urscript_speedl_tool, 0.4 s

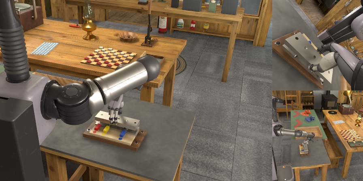R -58 744 1060, 2 100 -1, -34 0 -94, 46, tips 12 11 105, 19 70 105, 5 70 105, -8 36 47. Base. Camera 816, 2 49 87, 100 -3 0

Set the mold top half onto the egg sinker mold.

speedl(in_tool([-0.001, 0.000, 0.026, 0.00, 0.00, 0.00]), a=5)
rq_move(156)
set_thumb([0.000, 0.000, 0.000])
set_index([0.000, 0.000, 0.000])
set_middle([0.000, 0.000, 0.000])
set_ring([0.000, 0.000, 0.000])
set_base([0.000, 0.000, 0.000])
